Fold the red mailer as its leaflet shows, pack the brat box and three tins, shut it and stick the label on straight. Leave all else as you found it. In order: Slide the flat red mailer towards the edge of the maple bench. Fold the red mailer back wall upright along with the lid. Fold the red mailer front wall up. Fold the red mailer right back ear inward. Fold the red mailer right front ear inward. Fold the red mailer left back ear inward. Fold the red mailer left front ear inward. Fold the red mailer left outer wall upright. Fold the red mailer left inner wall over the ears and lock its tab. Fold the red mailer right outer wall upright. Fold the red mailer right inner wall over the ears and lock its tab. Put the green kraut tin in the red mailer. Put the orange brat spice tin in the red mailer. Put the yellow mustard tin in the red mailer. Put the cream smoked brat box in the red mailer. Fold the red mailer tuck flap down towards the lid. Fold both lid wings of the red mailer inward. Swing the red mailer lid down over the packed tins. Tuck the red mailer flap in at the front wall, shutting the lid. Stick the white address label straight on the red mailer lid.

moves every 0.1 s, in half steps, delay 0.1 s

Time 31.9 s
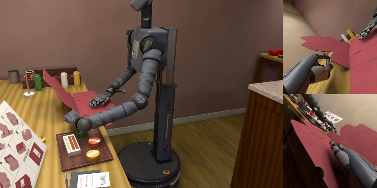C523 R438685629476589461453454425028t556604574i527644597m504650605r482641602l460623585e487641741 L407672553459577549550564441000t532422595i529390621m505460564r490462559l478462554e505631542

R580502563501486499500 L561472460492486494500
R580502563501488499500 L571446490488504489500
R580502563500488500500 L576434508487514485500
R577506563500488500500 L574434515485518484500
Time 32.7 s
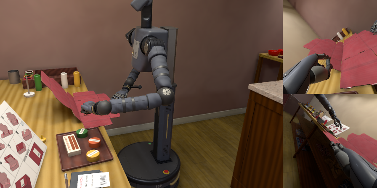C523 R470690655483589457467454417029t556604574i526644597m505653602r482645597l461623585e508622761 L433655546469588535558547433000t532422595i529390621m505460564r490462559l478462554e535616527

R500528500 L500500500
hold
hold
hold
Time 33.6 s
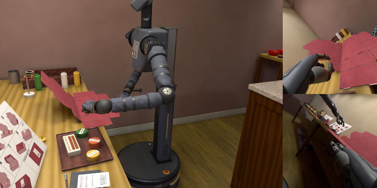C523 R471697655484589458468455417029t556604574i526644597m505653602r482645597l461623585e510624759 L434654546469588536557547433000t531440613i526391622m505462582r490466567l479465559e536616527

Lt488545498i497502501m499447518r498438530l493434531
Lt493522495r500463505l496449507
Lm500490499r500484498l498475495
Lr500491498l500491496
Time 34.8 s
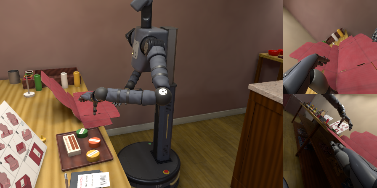C523 R471697655484589458468455417029t556604574i526644597m505653602r482645597l461623585e510624759 L429651570476592530557539428096t515512623i521395624m504394625r487393621l472396603e530617527

L479484609493504495500
L479482609495504494500
L478488608491504492500
L475496605486504491500
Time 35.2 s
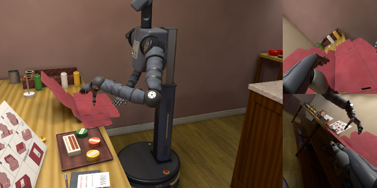C523 R471697655484589458468455417029t556604574i526644597m505653602r482645597l461623585e510624759 L424647594480594526556533424096t515512623i521394624m504394625r487393621l472397603e517622531

L473516588482508489500
L472542559475512484500
L475566535473512481500
L479582521474510483500
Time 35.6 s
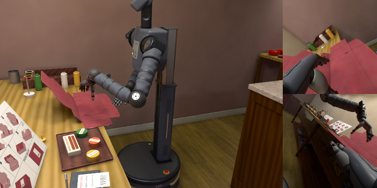C523 R471697655484589458468455417029t556604574i526644597m505653602r482645597l461623585e510624759 L419651612491599513554516417096t515512623i521394624m504394625r487393621l472397603e497627541

L487588512482508489500
L494582505492504497500
R491502492 L500568500
R474502480500498500500 L500548500
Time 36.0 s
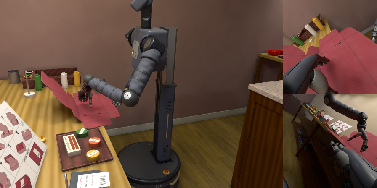C523 R471697655484589458467455417029t556604574i526644597m505653602r482645597l461623585e510624759 L416667615500600500549500413096t515512623i521394624m504394625r487393621l472397603e490630548

R466496474500496500500 L500530500
R468486472
R474470480 Lm499498501
R484454488
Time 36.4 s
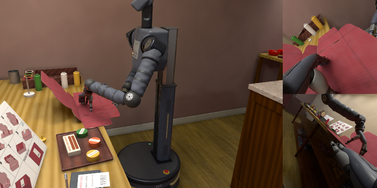C523 R466696650484589458469455416029t556604574i526644597m505653602r483644598l461623585e500627758 L416674615497600502549503413096t515513622i521394624m505396624r487393622l472397603e492631549

R486444491 Lt501499501m499497502
R478442487l499500500 Lm499496502
R466446485r500503498l499501499 Lt501498501
R454452482
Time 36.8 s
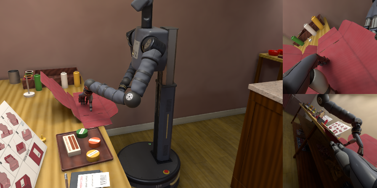C523 R462686648485590458468456416029t556604574i526644597m505653602r482642600l461620588e493625761 L416673616497600502549503413096t514513623i521394624m504396625r487393622l472397603e492631549

R447460480503498500500r499504495 Lm499495501
R442468479507498499500r498504495 Lt503500500
R440478481512500495500r498503496l498504495 L506526498t504500500
R443492484516500494500r497505494l498504495 Lt504501500
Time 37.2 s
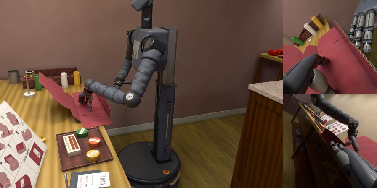C523 R453678645486591461469458415029t556604574i526644597m505653602r484642600l461621588e478624761 L415673615497600502549503413096t513511623i521394624m503394625r487393622l472397603e492631549

R447502485516500494500l498503496 Lt505501500
R453510489513502494500r495504495l500501499 Lm501497501
R475506496507502496500l501499502 Lt505501500
R504496504500502500500r494501499 Lt506501499m501497500
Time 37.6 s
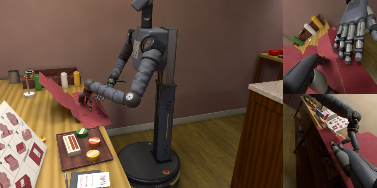C523 R443677642489595470468468411029t556604574i526644597m505653602r485647595l459625583e463624756 L415673615496600502549503413096t513511623i521394624m503393626r487393622l472397603e492631549

R533494513491502502500l500498502 Lt506502499m501498500
R557500519483502505500r495500500l500500499 Lm501498500
R568510528481500506500r496500499l500500499 L507526499496500493500t504501500
R565518541486500505500r497499500l501500500 Lt503501500m501499501
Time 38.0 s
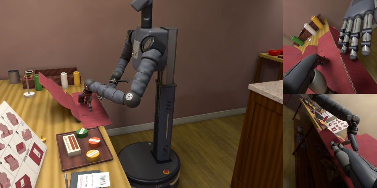C523 R450676644487592464468462413029t556604574i526644597m505653602r481649593l460623585e472624760 L415674615497600501549503413096t514511623i521394624m504392625r487393622l472397603e492631549

R552520544491500502500r499499500l500500501 Lt503500500
R536516538r502500501 Lt504500500
R518508524r503502498 Lt506500500m501500502
Rl500500499 Lt507498500
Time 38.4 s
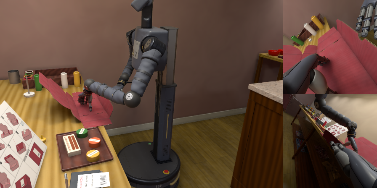C523 R461679652484589457470454416029t556604574i526644597m505653602r480645598l460624585e491620766 L415674615497600501549503413096t515512622i521394624m504392625r487393622l472397603e492631549

Rr501500499 Lt507497501m501501502
R497502500r501500500
Rr501499501 Lt503497501m501502501
Rr500499502l499502498 Lt503497500
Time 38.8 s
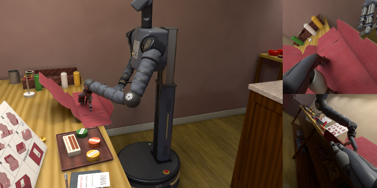C523 R462679654484589458470455416029t556604574i526644597m505653602r482646596l461622587e493619767 L415673615497600502549503413096t516511623i521394624m505392625r487393622l472397603e492631549

Lm500503501
Rr500499501
R495500497r500501499l500501498 Lt501498500m500504502
Rr500500499l500501499 Lm500505502
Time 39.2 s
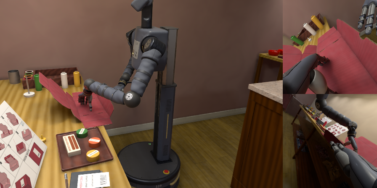C523 R462679654484589458470455416029t556604574i526644597m505653602r482645598l460623585e493619767 L415674615497600501549502413096t516511622i521394624m504391624r487393622l472397603e492631549

Rl500499500 Lt506498501m500506502
Rr500499501 Lt503497501
Rl500499501 Lm500507503
hold
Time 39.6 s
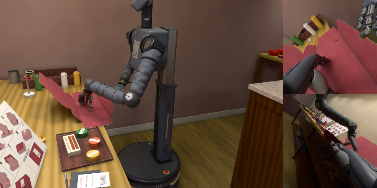C523 R462679653484589458470455416029t556604574i526644597m505653602r482645597l460623585e492619767 L415674616497600501549502413096t517512622i521394624m504391624r487393622l472397603e492631549

Rt504497502i500498503 Lm500507503
Rt520478514i498489512m500492507r501497503 Lm500508502
Rt520449532i496477520m499481515r502488511l502497504
Rt495423544i496470521m499468518r504478517l506491510 Lt502497501m500509502
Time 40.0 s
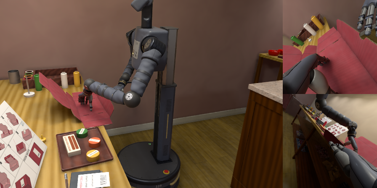C523 R462679653484589458470455416032t563598578i526640601m505651605r482644599l460623585e492619767 L415673616497600501549503413096t517511622i521394624m504391625r487393622l472397603e492631549

Rt451412536i497480513m500469514r504476516l510485515
Rt446436517i498485507m500474507r503478511l508489510
Rt460463501m500486503r501484507
Rt482485497l502497502 Lm500509503
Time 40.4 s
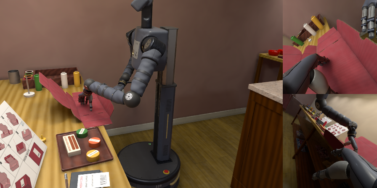C523 R462679653484589458470455416094t534503626i521611622m504613624r487616618l469609599e492619767 L415674616497600502549503413096t517512622i521394624m504392625r487393622l472397603e492631549

Rt493494498l502496503
Rt497498499l502498502 Lm500510503
Rl501498501 Lt501496500m500510502
Lm500511502
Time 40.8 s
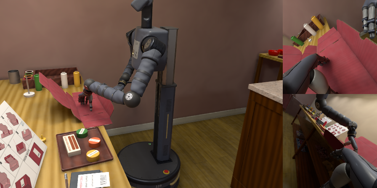C523 R462679653484589458470455416096t516488623i521606624m504607625r487607622l472605602e492619767 L415673616497600502549503413096t517512622i521394624m504392625r487393622l472397603e492631549

Rt499500500
hold
Lm500512502
hold
Lm501513502
hold
Lm501514503
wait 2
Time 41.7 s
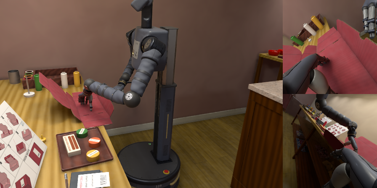C523 R462679653484589458470455416096t515488623i521606624m504607625r487607622l473601604e492619767 L415674616497600502549503413096t516512622i521394624m504392625r487393622l472397603e492631549

Lm500515503
hold
hold
hold
Lm501515502
Lt501496501m501516502
hold
Lt500496501
hold
L506526492m501516503
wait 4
Lm501517503
Lt499496501
hold
hold
hold
Lm500517502
hold
hold
Lm501517502
Lt499495501
hold
R493498504497502500500t500511502i500489502m500494500r500494500l500494503
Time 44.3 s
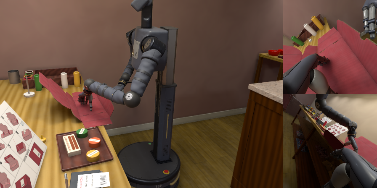C523 R462679653484589458470455416096t515488623i521606624m504607625r487607622l473602604e492619767 L415673616497600502549503413096t516512622i521394624m504393625r487393622l472397603e492631549

R479488519496502501500t500517502i500483502m500488500r500488500l500489505
R465474536493502504500t500515501i500485501m500488500r500489500l500489505
R448462553488502505500t500511500i500489500m500488500r500489500l500488502
R438454566484502506500t500510500i500490500m500488500r500489500l500490500 Lt498496501
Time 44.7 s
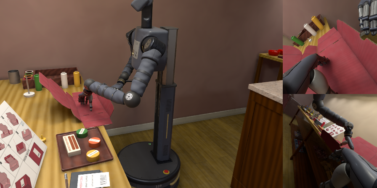C523 R458676658483587455469451418075t515503625i521590626m504596625r487596622l473591609e493615769 L415673616497600502549503413096t516512622i521394624m504394625r487393622l472397603e492631549

R433450570481502506500t500505500i500490500m500488500r500489500l500497500
R430450569483504507500t500504500i500496500m500490500r500489500l500498500
R430450569484504506500t500503500i500497500m500495500r500495500l500498500e517460517 Lm501515502
R427452565486504505500m500497500r500496500
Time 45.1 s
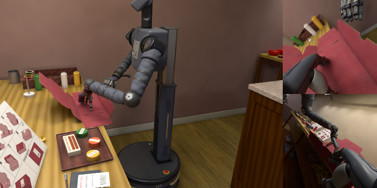C523 R446667670479581445471441425055t515511625i521579626m504582625r487584622l473583609e496603776 L415673616497600502549503413096t516512622i521394624m504395625r487393622l472397603e492631549

R416458553491508502500t500503500 Lm501514502
R406466532500514500500t500504499i500497499m500498499
R396478503509520495500t500501500i501500500m500499500
R398490484516522491500t500501500i500501500 Lt498495500
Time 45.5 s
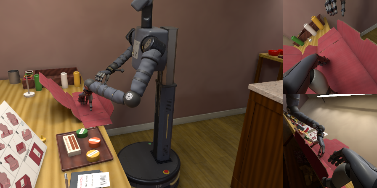C523 R427655683473576441468435431047t515515625i521577625m504578625r487578622l473580609e493597778 L415673616497600502549503413096t516512622i521394624m504395625r487393622l472397603e492631549

R412496479518520490500
R429498480516516491500 Lm501513503
R436500482515514492500
R440502484513514491500 Lt497496501
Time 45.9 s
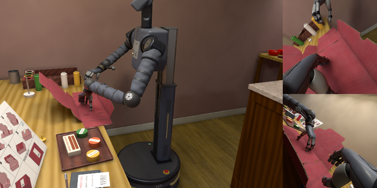C523 R408654680471584454454445430046t515516625i521578625m504577625r487578622l473580609e475595778 L415673616497600502549503413096t516511622i521394624m504394625r487393622l472397603e492631549

R446506484512514489500 Lm501514502
R449508484510512491500
R450508486512510492500e453504480 Lm501513502
R437510481516514488500e451520471
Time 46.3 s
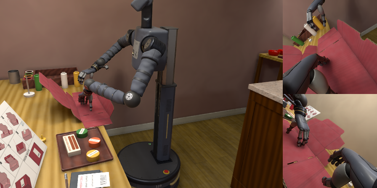C523 R397655678473590464444455431046t515516625i521578625m504577625r487578622l473580609e460593775 L415673616497600502550503413096t515512622i521394624m504395625r487393622l472397603e492631549

R422516472519518483500e436534455
R411520466521520479500e426540440 Lm501512502
R409522466523520477500
R416530459520518480500
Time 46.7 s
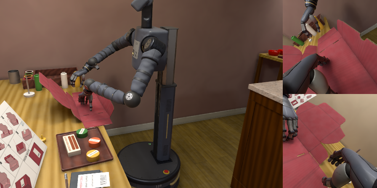C523 R382659673481596480431472433046t515516625i521578625m504577625r487578622l473580609e447599765 L415673616497600502550503413096t515511622i521394624m504395625r487393622l472397603e492631549

R427546450514512485500
R460550439507508493500 Lm501512502
R504540435 Lm501511502
R537514460
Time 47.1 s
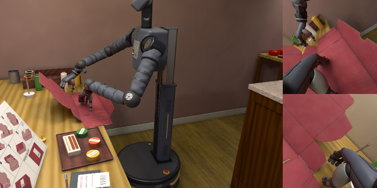C523 R368666665491599492423488438046t515516625i521578625m504577625r487578622l473580609e434608748 L415673616497600502550503413096t515511622i521394624m504394625r487393622l472397603e492631549

R548486503
R552470523
R561468515
R565472496i500498500
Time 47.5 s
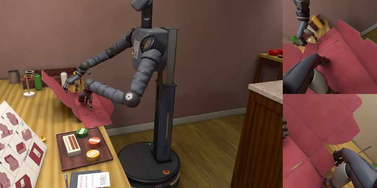C523 R378666661490599492422487439047t515516625i521579625m504577625r487578622l473580609e438610750 L415673616497600502550503413096t516511622i521394624m504394625r487393622l472397603e492631549

R564476476i501498500
R558486457
R550496445e493526471 Lm500510503
R539508436e489532457
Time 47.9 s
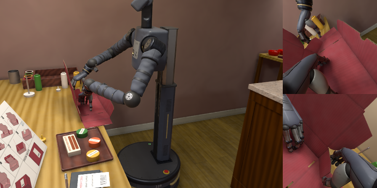C523 R392661657490599492422487439046t515516625i521577625m504577625r487578622l473580609e441611752 L415673616497600502550503413096t515511622i521394624m504394625r487393622l472397603e492631549

R525518432
R511526437
R498530443
R487530452i500501500 Lm501510502
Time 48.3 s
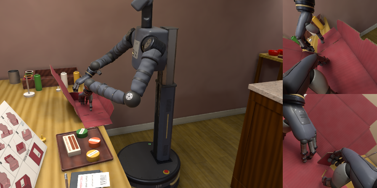C523 R398663644490599492422487439046t515516625i521576625m504577625r487578622l473580609e439619742 L415673616497600502550503413096t515511622i521394624m504394626r487393622l472397603e492631549

R483526462
R489510488i500502500
R497488521
R498470555i500501500
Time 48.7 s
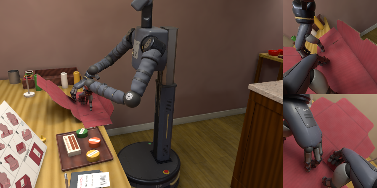C523 R397668637490599492422488439046t515516625i521577625m504577625r487578622l473580609e438623735 L415673616497600502550503413096t515511622i521394624m504394626r487393622l472397603e492631549

R491464580
R481474594499498501500
R480492598496494504500e531434593
R501512598490492509500e552434595 Lm501509501
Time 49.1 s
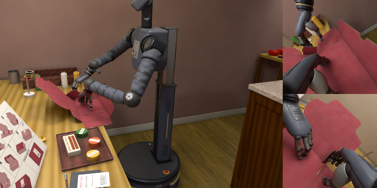C523 R395661652489599492422486438046t515516625i521578625m504577625r487578622l473580609e441614749 L415673616497600502550503413096t515511622i521394624m504394626r487393622l472397603e492631549

R534526593484488515500
R550530578483486517500
R546526558486486515500 Lm500509502
R537522545488488511500
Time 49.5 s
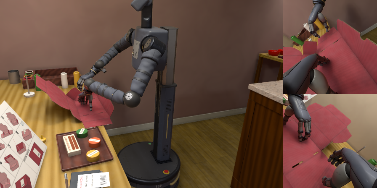C523 R400664672480596480430472434046t515516625i521578625m504577625r487578622l473580609e455601769 L415673616498600501550502413096t515511622i521394624m504394625r487393622l472397603e492631550

R534520542488490511500
R533520540490492509500
R532522539491492508500 Lm501509503
R530522537491492508500
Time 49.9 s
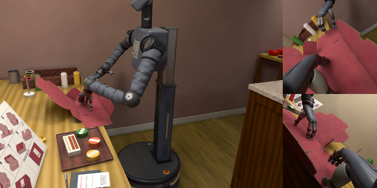C523 R408668681474592470438461432046t515516625i521578625m504577625r487578622l473580609e468598775 L415673616498600501550502413096t515511622i521394624m504394625r487393622l472397603e492631550

R530520540491492508500
R545520545492494509500
R571520550494496508500
R590518538
